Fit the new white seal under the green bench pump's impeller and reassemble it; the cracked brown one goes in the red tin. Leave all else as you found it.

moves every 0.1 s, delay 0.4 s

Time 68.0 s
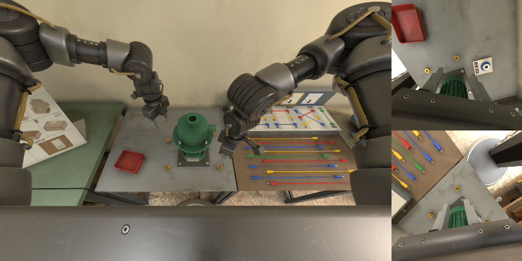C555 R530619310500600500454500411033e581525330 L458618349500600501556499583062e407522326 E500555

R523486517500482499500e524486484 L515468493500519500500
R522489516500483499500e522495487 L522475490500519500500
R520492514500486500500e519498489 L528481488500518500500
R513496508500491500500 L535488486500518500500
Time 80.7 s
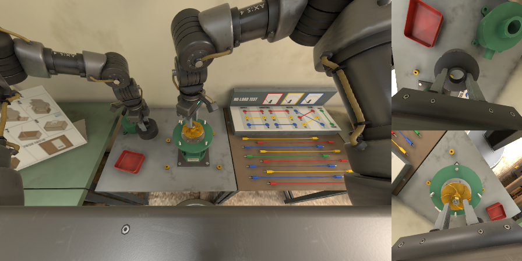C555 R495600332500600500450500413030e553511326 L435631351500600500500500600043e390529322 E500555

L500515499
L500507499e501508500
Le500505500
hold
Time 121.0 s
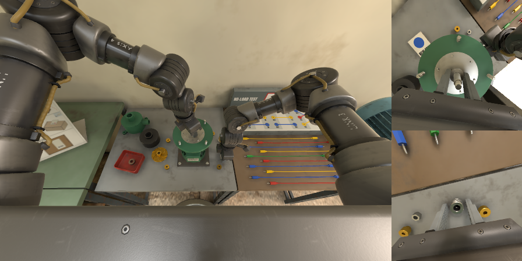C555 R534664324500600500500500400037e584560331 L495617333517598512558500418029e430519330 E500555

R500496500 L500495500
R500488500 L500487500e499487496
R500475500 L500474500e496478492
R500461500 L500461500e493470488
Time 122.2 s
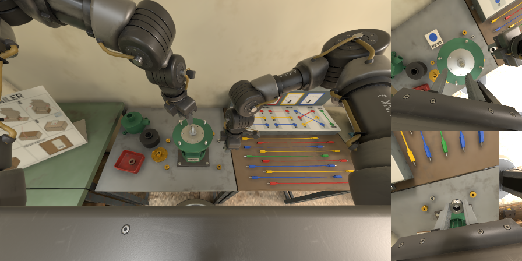C555 R534633324500600501500501400027e587538331 L487594332513598514575500434042e422501321 E500555

R480452504 L461506497497463501500
R467462507 L465510497497463500500e481505496
R456474510 L471515497497463499500e484507498
R449487512 L476520498497463499500
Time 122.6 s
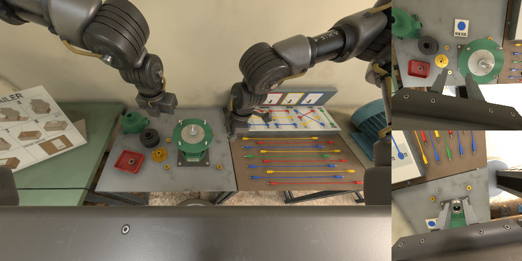C555 R533609324500600501500501400027e589518325 L468593331503599514599499483042e411500318 E500555

R446496513 L481525498497463499500
R445501512 L487529498497463499500
R455509510 L492534498497464498500
R471520507 L497538499498464498500
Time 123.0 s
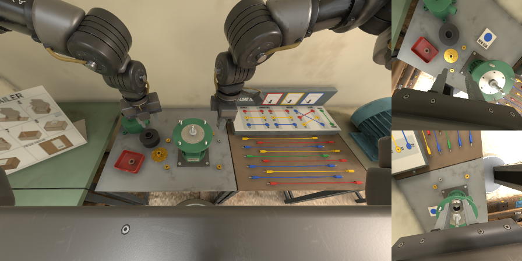C555 R518594327500600500500500400027e579505323 L454599329497599510592499538042e402502316 E500555

R486521504 L500541499499463498500e500533513
R496511502 L502542500499463497500e499532510
R500502500 L502542499499467497500
L500543499500473498500
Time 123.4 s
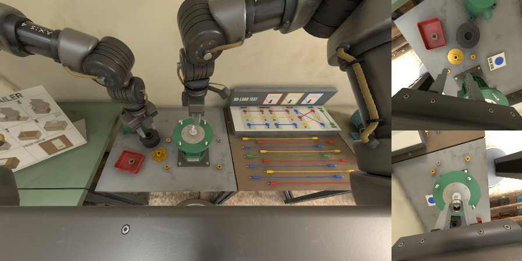C555 R498596332501600500500500400027e557507325 L449612329496600503559500581042e399512320 E500555

L499543500501483499500
L500545500500492499500
L501542500
L500537500
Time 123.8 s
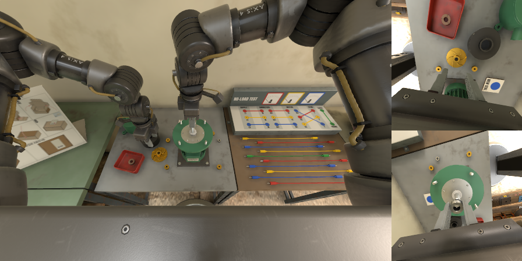C555 R495600333500600500500500400027e553511326 L449630328499600499511501599042e398527325 E500555

L500526499e503519502
L500512499
hold
hold
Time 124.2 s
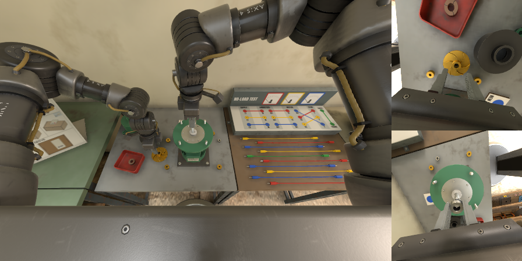C555 R495600333500600500500500400027e553511326 L449649328500600499499501600042e399543327 E500555

hold
hold
R501503500 L500509500
R501506500 L500518500
R501510500e498504501 L499518499
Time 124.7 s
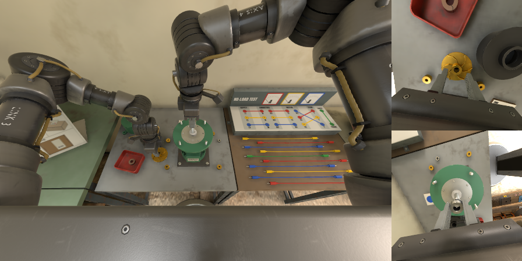C555 R495600333500600500500500400027e553511326 L449654328500600500500500600042e400549328 E500555

R500514500 L500513500
R500515499 L500507500
R500515499
R501514500
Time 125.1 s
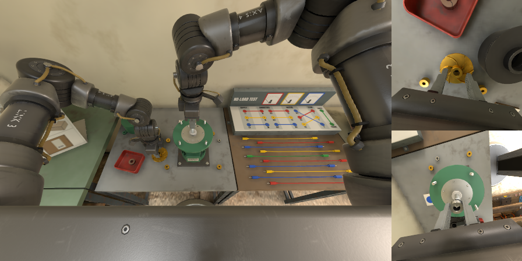C555 R495602333500600500500500400027e553512327 L449659328500600500500500600042e400552328 E500555

R500515500
R500515500
R500514500
R501508500
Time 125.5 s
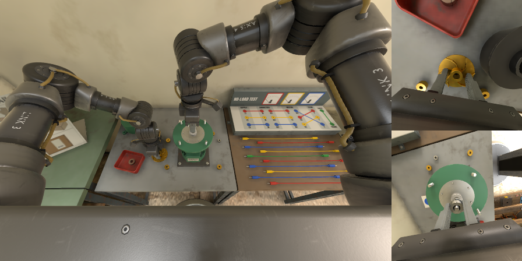C555 R495609333500600500500500400027e552515328 L449662328500600500500500600042e400555328 E500555

hold
hold
R500500500500500500510 L500500500501500500460
L500500500500500500460
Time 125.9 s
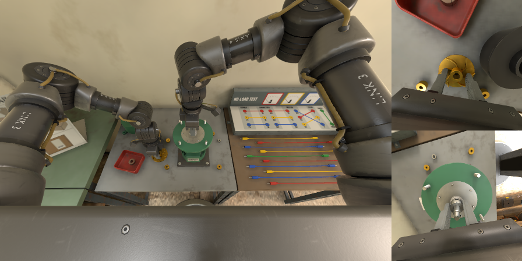C555 R495615333500600500500500400027e551520329 L449662328500600500500500600042e400555328 E500555

L500500499500500500460
L500500500500500500466
hold
hold
R500496500 L500496500
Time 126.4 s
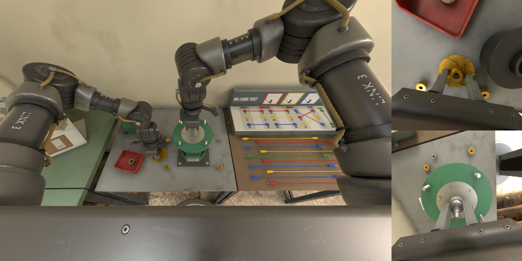C555 R495615333500600500500500400030e551521329 L449662328500600500500500600034e400555328 E500555

R500488500 L500488500
R501475500 L501476500
R501461499e504471490 L501462499e498469500
R508456502e511468489 L501452499e497460498
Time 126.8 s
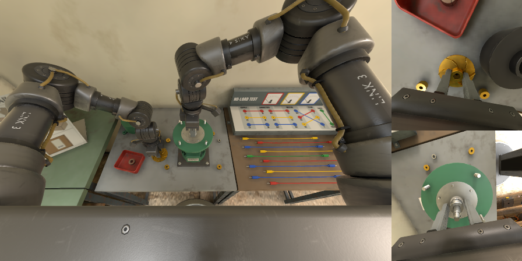C555 R495615333500600500500500400037e551521329 L449662328500600500500500600027e400555328 E500555

R522462509500499500500e524473490 L500447499e495458495
R537476516 L501447500e495458493
R547490521 L501446501e495457490
R551500523499499500500 L501446501e494457488
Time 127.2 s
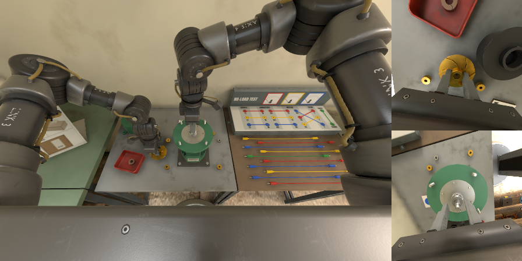C555 R495605333500600500500500400037e553513327 L449652328500600500499500600027e399547327 E500555

R551507522500498500500 L500446500e494458485
R544517520 L502446500e496461485
R537531516500498499500 L505446500e499462484
R526543512500498499500 L513451501e508464487
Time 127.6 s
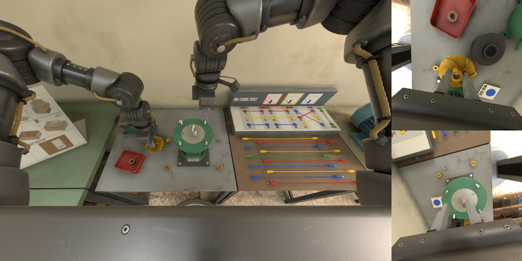C555 R509593339500600500501500400037e567505324 L449630328500600500500500600027e397529325 E500555

R515551507 L525457503e520468493
R506555503501499500500 L538466504e532476501
R502556501 L547479504e542485507
R501554500500499500500 L552490504e548492510
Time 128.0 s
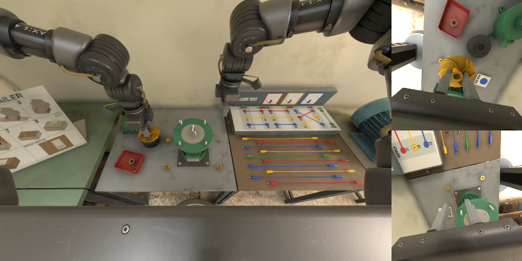C555 R529601348500600500504500400037e582511325 L449606328500600500500500600027e395512318 E500555

R500550500500499500500 L553496505e550497510
R500547500 L553500505e550501509
R500546500 L552503504e550504507
R500542499 L544508503e542508506
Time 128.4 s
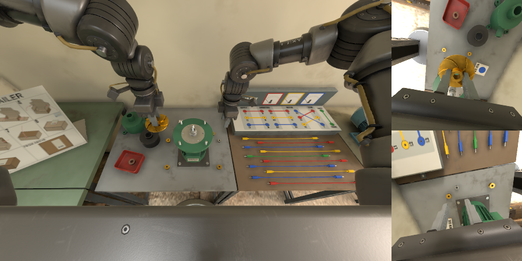C555 R533627349500600500506500400037e582530331 L467592330500600500500500600027e413500319 E500555

R499536499 L528517502e528513507
R499525500 L512518501
R499511500 L503510500
hold
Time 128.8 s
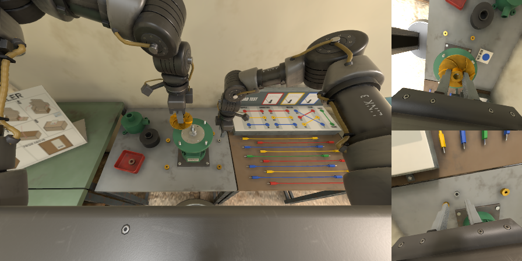C555 R533646350500600500507500400037e580541332 L487592331499600500499500600027e430501321 E500555

R500499499
hold
hold
R500501500500492500493 L498501501
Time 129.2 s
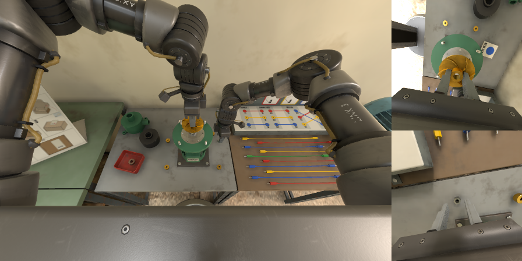C555 R533657349500600500507500400037e578550333 L495598332500600500500500600027e438506324 E500555

R500502500500485500500 L498504501
R499502500500483500500 L499508500
R500502500500483500500 L500511500
R500503500500483500500 L500513500
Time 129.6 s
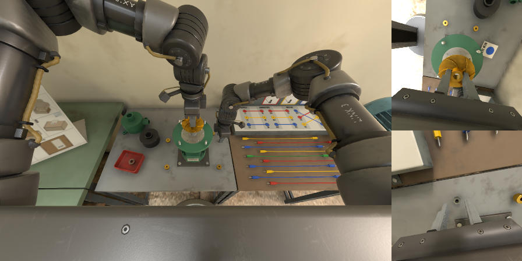C555 R533657349500600500507500400037e578550333 L495598332500600500500500600027e438506324 E500555

R500505500500483500500 L500513500
R500507499500483500500e501510500 L500513499
R500510499500485500500e504517499 L499512500
R500512500500491500500e502518499 L499507500
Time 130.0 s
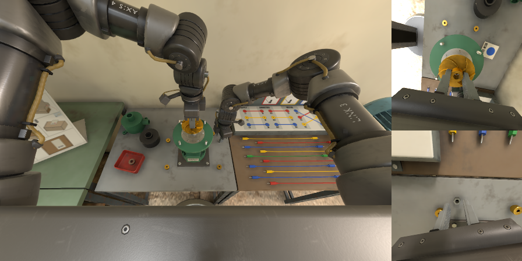C555 R533658350500600500530500405030e577549333 L495602332500600500500500600027e438508325 E500555

R500512500e500514499
R500507500e501509499
R499502500
hold
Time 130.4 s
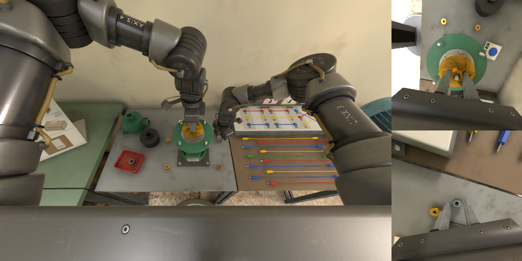C555 R533662349500600500554500416030e577555333 L495608332500600500500500600027e439513327 E500555

hold
R500500499500500500469 L499500500500500500533
hold
hold
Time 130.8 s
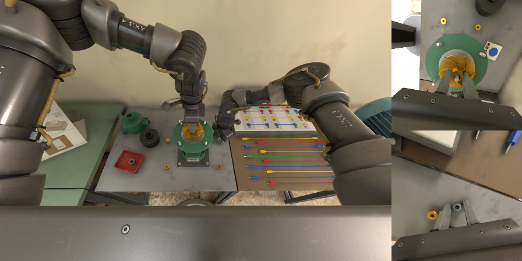C555 R533665350500600500555500416030e578557333 L495608332500600500500500600027e439513327 E500555

hold
hold
R500499500
hold
hold
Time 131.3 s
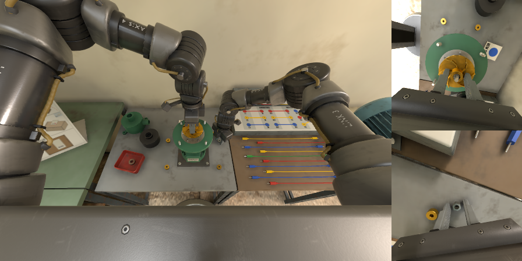C555 R533665349500600500555500416030e578557333 L495609333500600500500500600050e439513327 E500555

R500499500 L500498500
R500493500 L500492500
R500484500 L499483500
R500471500 L495471501
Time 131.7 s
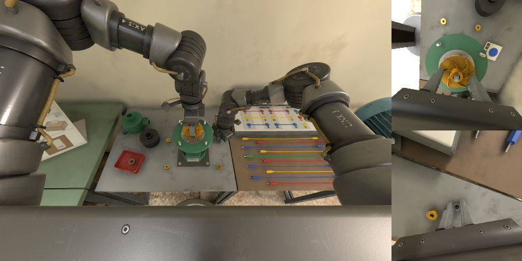C555 R533664349500600500555500416016e578557333 L495609332500600500500500600060e439513327 E500555

R500460500 L488463503e485473487
R499452500 L471472508
R499449499500499500500e507460497 L456487512
R499448500500495500500 L448498516
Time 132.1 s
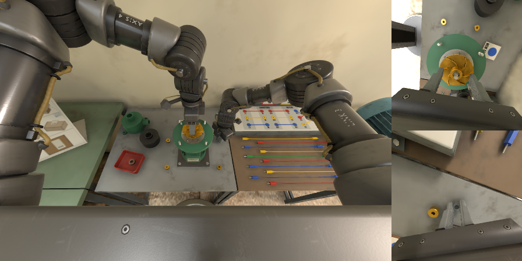C555 R533661349500600500555500416016e578555332 L494605333500600500500500600060e438511326 E500555

R500448500499490499500 L446503517
R500448500499483500500 L448511515
R500448500500475500500 L452518514e463511497
R498448499500471500500 L457527513e469516499
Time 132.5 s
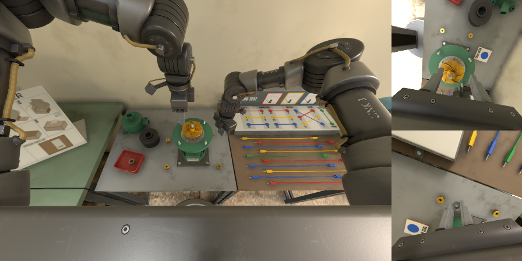C555 R532639350500600501556501417016e582536332 L480593337500600500500500600060e421503322 E500555

R495449498499469500500 L460535512e473522501
R488455495499468500500 L465541511
R480461491500467500500 L469544510
R470472486500466499500 L472546508
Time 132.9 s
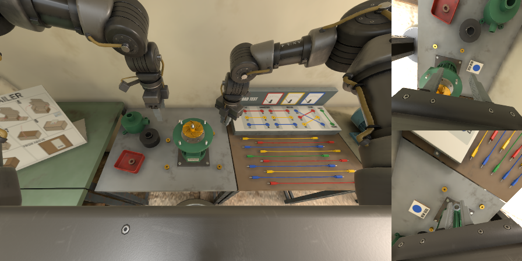C555 R533619349500600500574500433016e584523329 L461598343500600500500500600060e408506320 E500555

R462481483500467499500e467479495 L473546508
R456490481500469500500 L474547508
R453496479500470500500 L477547507
R453502479500472500500 L485541504e492534502
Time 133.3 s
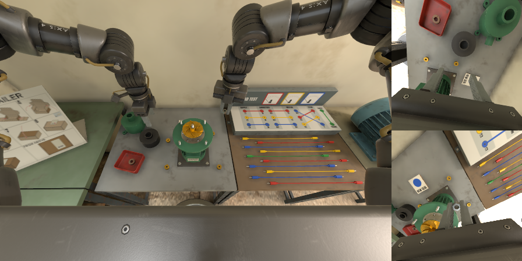C555 R526597346500600500598500481016e578506323 L444617348500600500500500600060e395521322 E500555

R456506480499474501500 L492533502e496530502
R469514485499481501500 L497518501
R483520491500489501500 L500505501
R494515496
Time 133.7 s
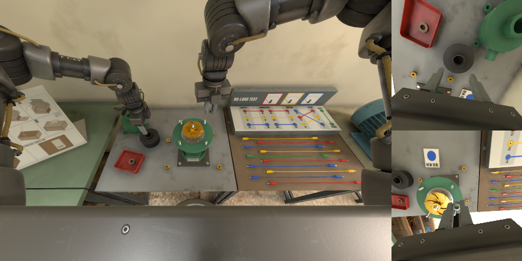C555 R510594339501600500597499522016e565502322 L435635351500600499500501600060e392532323 E500555

hold
R501500501500500500500
R500499500 L500500499
hold
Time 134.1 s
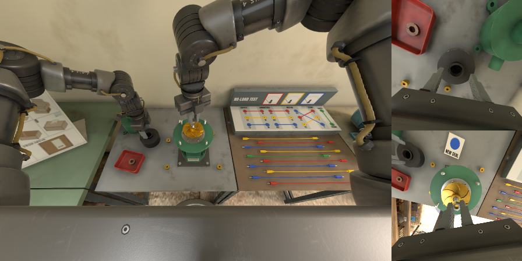C555 R496599333500600500587500550016e552505323 L433645352500600500500500600060e391540323 E500555

hold
R501502501 L501510499
R501505502 L501519499
R500508501 L500520499
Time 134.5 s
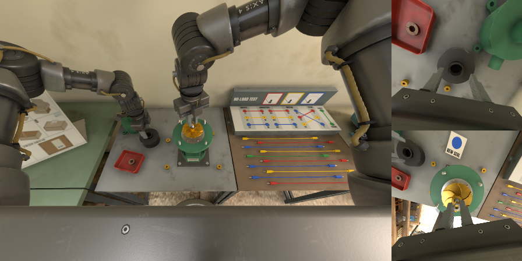C555 R495601332500600500586500550016e551506323 L432644351500600500500500600060e390540323 E500555

R500508500500504500500 L500514500
R500505500500523500500 L500507499e498509500
R500504500500543500500 L500502500
R500500501501552500500
